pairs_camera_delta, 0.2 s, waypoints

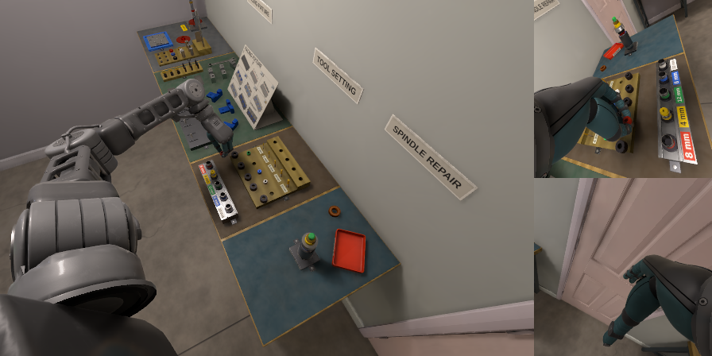R 345 454 54, 0 56 83, 89 -37 25, 96, tips 15 -12 123, 21 106 124, 4 106 125, -13 107 122. L -160 -96 879, 1 56 83, -83 -46 31, 5, tips 16 -35 124, 24 -60 125, 6 -50 124, -10 -43 56. Base. Head 63 56. Camera 783, 0 -56 -83

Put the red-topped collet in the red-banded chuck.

R: position x=+0 y=+0 z=+0 rotation rx=-0.1 ry=+0.0 rz=+0.0 | L: position x=-56 y=+14 z=+3 rotation rx=-0.3 ry=-0.1 rz=+0.4 grip=-5 thumb thumb_x=+2 thumb_y=-11 thumb_z=-3 index index_x=-2 index_y=+10 index_z=-3 middle middle_x=+0 middle_y=+0 middle_z=+0 ring ring_x=+0 ring_y=+0 ring_z=+0 | base forward=+0 left=+0 turn_left=+0.0 | head pan=-0.4 tilt=-0.1
